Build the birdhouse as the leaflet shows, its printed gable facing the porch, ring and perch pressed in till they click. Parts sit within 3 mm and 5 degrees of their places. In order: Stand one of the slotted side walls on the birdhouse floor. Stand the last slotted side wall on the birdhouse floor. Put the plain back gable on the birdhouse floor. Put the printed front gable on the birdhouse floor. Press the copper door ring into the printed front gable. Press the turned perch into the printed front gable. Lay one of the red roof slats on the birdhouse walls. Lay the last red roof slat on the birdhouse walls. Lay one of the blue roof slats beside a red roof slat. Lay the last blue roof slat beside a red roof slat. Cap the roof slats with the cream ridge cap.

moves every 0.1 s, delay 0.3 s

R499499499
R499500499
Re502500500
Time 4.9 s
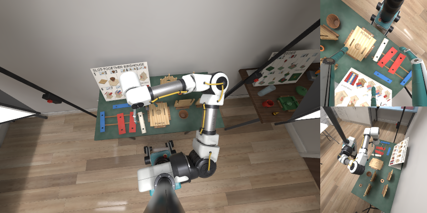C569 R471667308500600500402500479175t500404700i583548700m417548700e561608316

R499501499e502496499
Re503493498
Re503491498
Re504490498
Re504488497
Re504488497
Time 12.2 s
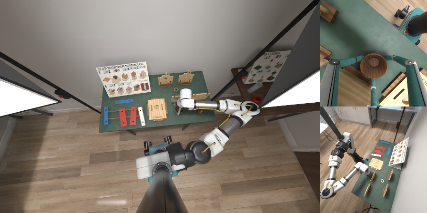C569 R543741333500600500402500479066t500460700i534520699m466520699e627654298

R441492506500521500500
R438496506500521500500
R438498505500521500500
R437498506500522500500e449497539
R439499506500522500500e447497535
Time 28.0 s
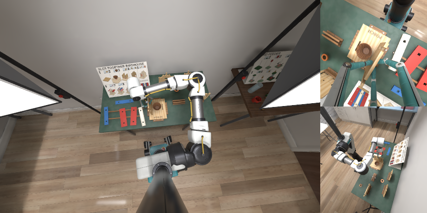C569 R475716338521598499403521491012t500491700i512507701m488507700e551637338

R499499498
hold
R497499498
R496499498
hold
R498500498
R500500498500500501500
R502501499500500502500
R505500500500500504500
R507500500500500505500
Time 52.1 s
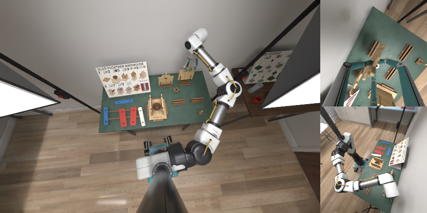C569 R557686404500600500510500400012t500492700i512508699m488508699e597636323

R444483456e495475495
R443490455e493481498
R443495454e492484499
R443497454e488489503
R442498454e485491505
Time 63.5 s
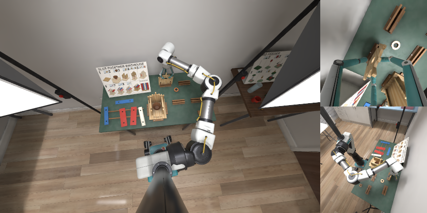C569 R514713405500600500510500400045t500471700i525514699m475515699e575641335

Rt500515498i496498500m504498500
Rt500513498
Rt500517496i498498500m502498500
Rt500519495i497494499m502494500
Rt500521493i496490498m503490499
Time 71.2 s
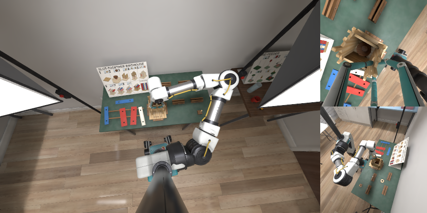C569 R494704327502600496510496401012t500493699i512509700m488509699e583621328

R499506499
R499506499
R499506499
R499506499
R499506498
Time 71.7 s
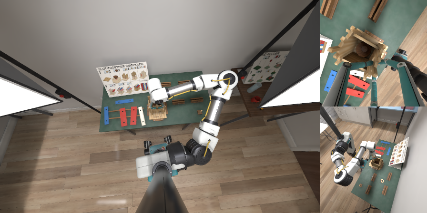C569 R494707327502600496510496401012t500493699i512509700m488509699e583622328

R500506498
R500505499
hold
Rt500507499i499496500m501496501
Rt500511497i498494500m501494501
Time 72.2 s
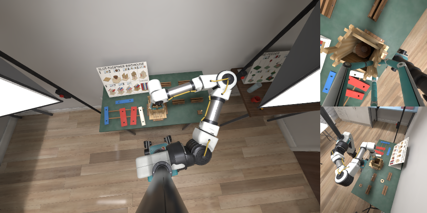C569 R494710327502600496510496401012t500493699i512509700m488509699e582623329

Rt500516496i498491500m502491501
Rt500521493i497487498m502487499
Rt500517494i496492498m504492498
Rt500505498i499496499m501496499
Rt500499500i501500500m499500500
Rt500497500i502500500m498500500
Rt500497500i502500500m497500500
Rt500498499i503501499m497501499
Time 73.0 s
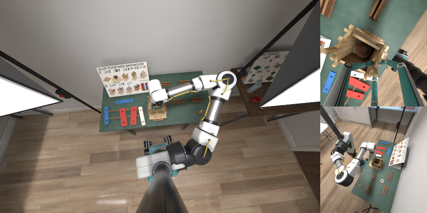C569 R494711328502600497510496401013t500494700i512511701m488511701e583624329

R499499498t500493499i505502499m495502499
Rt500487500i509503499m492503499
Rt500487500m492502499
Ri504500499m496499499
Rt500497500i500498500m500498500
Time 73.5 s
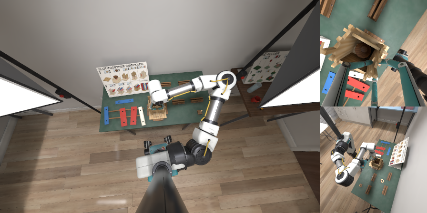C569 R494711327502600496510496401024t500487699i517513700m484513700e583624329

Rm501498500
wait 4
R499498499
R499489499
R499479499
R499470499e504486493
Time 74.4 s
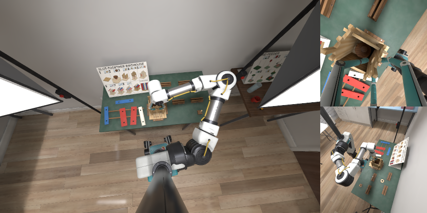C569 R494711327502600497510496401036t500476700i521513700m479512700e583624329

R499467498e504484492
R499474498
hold
hold
hold
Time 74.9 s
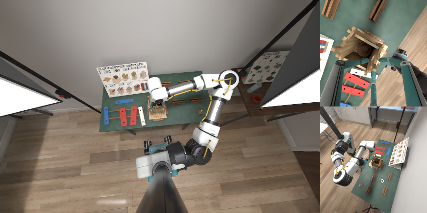C569 R494703327502600497510497401036t500476700i521513700m479512700e583620327

hold
R500486500t500497500i502501500m498501500
R503474504t500492500i507504500m493504500
R514470518t500489500i509505500m491505500
R526476533e525502489
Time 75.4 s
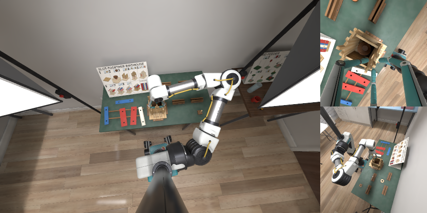C569 R494700327502600496510496401036t500476700i521513700m479512700e583618326

R536487546501500500500e532509488
R540494552e532514489
R542497554e530516490
R542498554501500500500e525517492
R542499554502500500500e522514492
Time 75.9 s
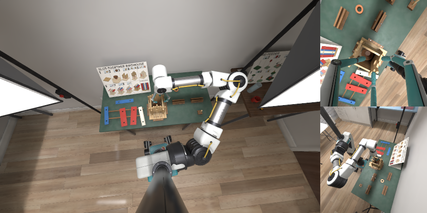C569 R502691338501600497510497401058t500464700i530518700m470517700e590617323

R542499554
R542499554
R542501554502500500500
R542506553
R540513552e506513500
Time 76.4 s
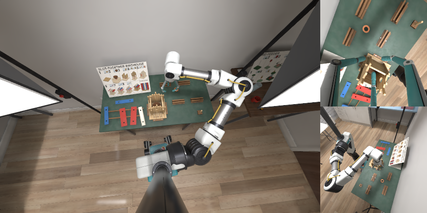C569 R519691361500600498510498400058t500464700i530518700m469517700e599623320

R537525547
R531538540502500500500
R522551529
R515560518e503525504
R507565509
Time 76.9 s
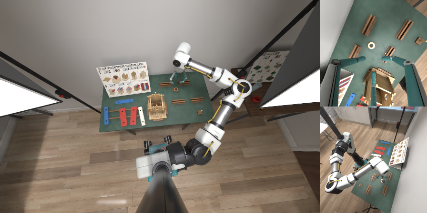C569 R536696382500600498510498400058t500464700i530518700m469517700e602628319

R503566502
R500564499
R500560498
R499549498
R499537498e498514503
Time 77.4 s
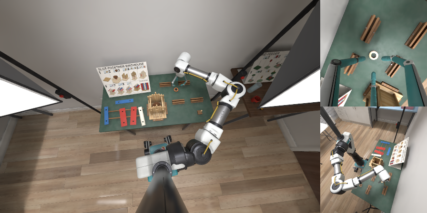C569 R541722389500600499510499400058t500464700i530518700m469517700e603638321

R499521499
R499510499
hold
hold
hold
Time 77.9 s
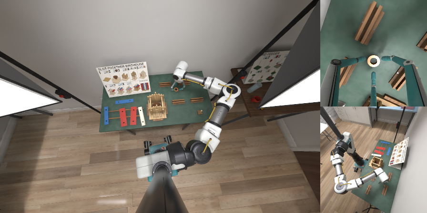C569 R541739389500600500510500400058t500464700i530518700m469517700e602646323

hold
R500508498
R500518498
R500523498
R499519499
R498511498
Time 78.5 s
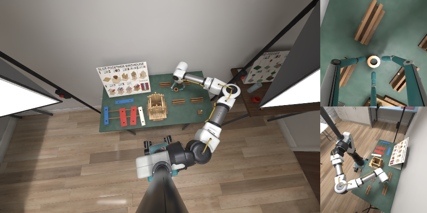C569 R541741389500600500510500400058t500464700i530518700m469517700e602647323

R499505498
hold
hold
R499497499
R499493499m499501500
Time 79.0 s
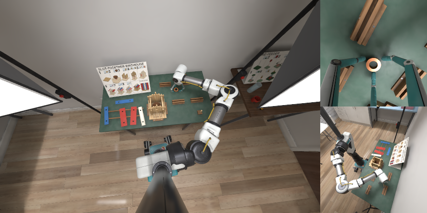C569 R541746389500600500510500400058t500464700i531517699m470517699e602650324

R499492499
hold
hold
hold
Rm501500500
hold
